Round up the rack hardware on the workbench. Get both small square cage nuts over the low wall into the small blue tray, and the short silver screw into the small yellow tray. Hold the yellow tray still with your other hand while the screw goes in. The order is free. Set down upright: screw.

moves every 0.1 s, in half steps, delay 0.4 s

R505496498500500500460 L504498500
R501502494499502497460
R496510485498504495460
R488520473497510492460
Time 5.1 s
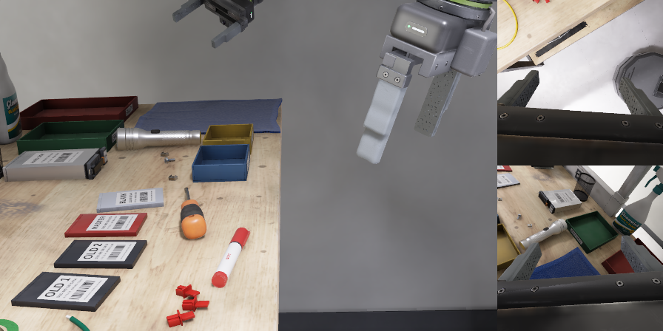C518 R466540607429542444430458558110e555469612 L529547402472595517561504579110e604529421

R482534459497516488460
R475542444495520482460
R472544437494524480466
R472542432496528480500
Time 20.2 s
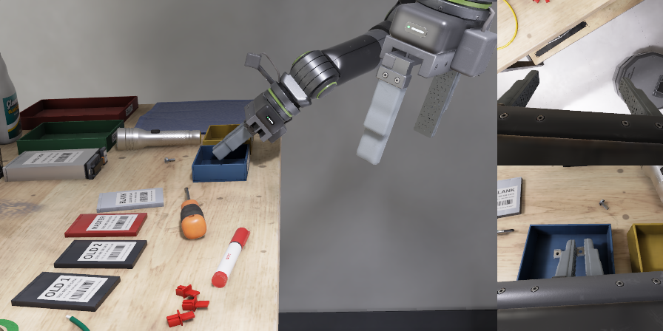C518 R479588531420560498497500600011e577541581 L529547402472595517561504579110e604529421

hold
hold
hold
hold
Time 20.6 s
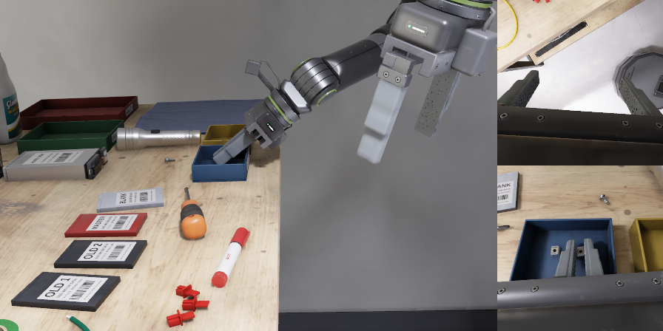C518 R479589531420560498497500600021e577542580 L529547402472595517561504579110e604529421

hold
R504488500
R503476499499500502500
R500462500498500505500
R497452503493500510507
R489456504489498519500
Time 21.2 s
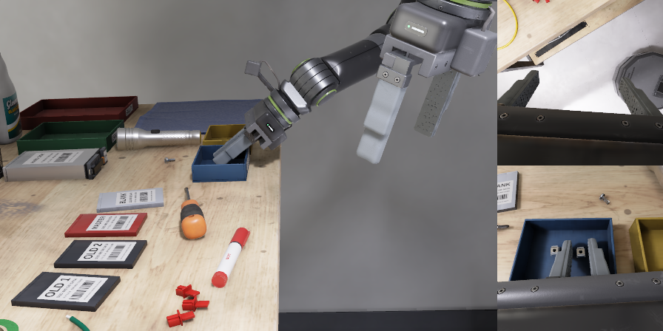C518 R479588531420560498497500600021e577541580 L529547402472595517561504579110e604529421

R480464504488494527500
R475474506486486531500
R472480505487476534500
R475486502495466526500
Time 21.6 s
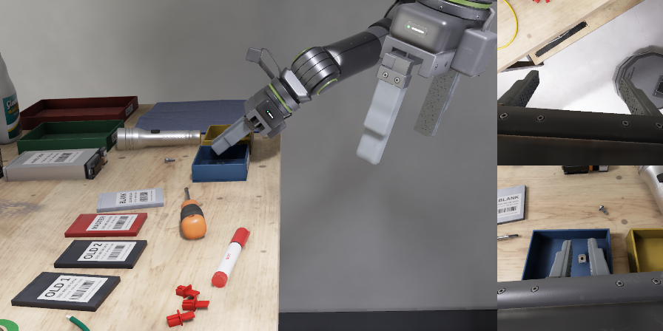C518 R478581532417555495497503600021e576538585 L529547402472595517561504579110e604529421

R479490502503460517500
R481494502510458507500
R484498501514456498500
R484502501518456490500
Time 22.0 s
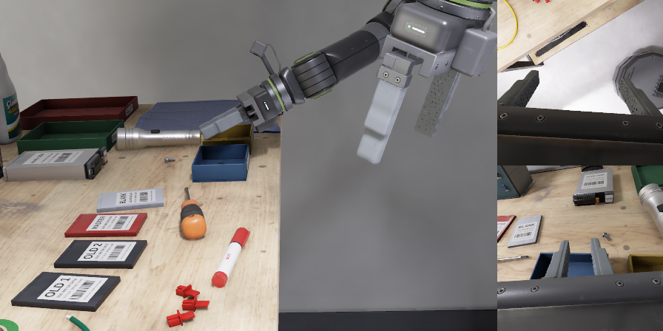C518 R471575533409532475477509597028e575534589 L529547402472595517561504579110e604529421

R485504504520458485500
R484504506522462481500
R484508510523466478500
R485512513526472472500
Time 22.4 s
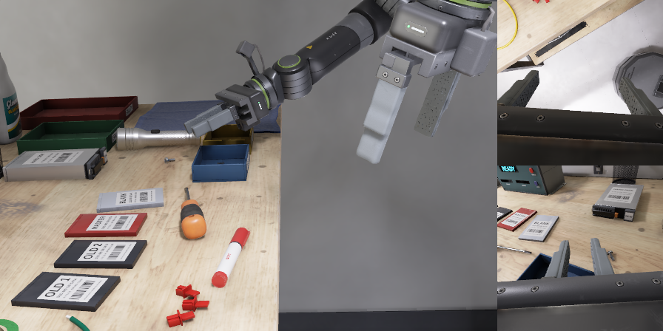C518 R466576533421537450447501585028e566524596 L529547402472595517561504579110e604529421

R484512515530480468500
R484512517534492465500
R485512519534502465500
R486510520533510471500
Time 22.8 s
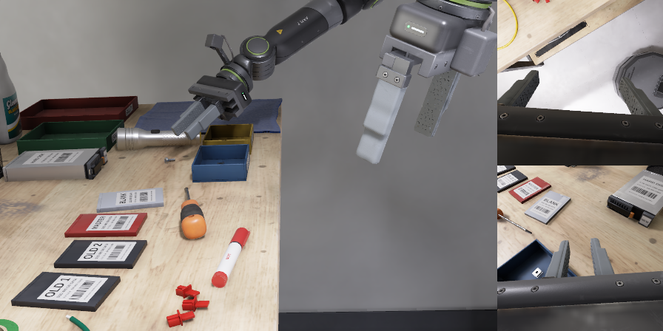C518 R462578535444558441426499568028e553515597 L529547402472595517561504579110e604529421

R487508518528514478500
R492504512521512483500
R498502508513510491500
R501500503506506496500
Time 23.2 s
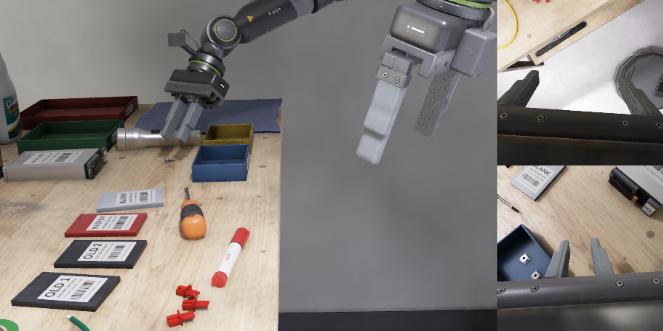C518 R458581539462581455425502566028e543513591 L529547402472595517561504579110e604529421

hold
hold
hold
R501502498500502500496
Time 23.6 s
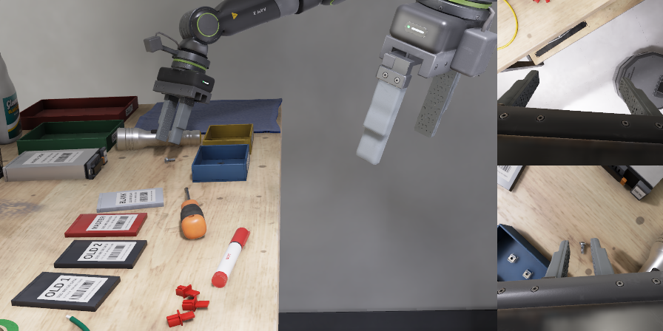C518 R456582541468590470431500573028e539515587 L529547402472595517561504579110e604529421

R499510497500506500500
R495520496500512500500
R492528494500516500500
R494528495499514502500
R497522497501510503500
